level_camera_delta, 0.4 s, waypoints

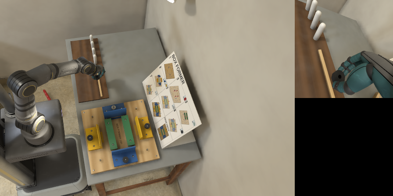R -158 1285 818, -9 99 -8, 71 13 69, 23, tips 14 21 104, 20 56 106, 5 55 105. Base. Camera 1375, 8 88 47, 100 -9 0

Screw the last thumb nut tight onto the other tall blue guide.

R521494468500451500485t501514497i499492498m500493498 B500500500
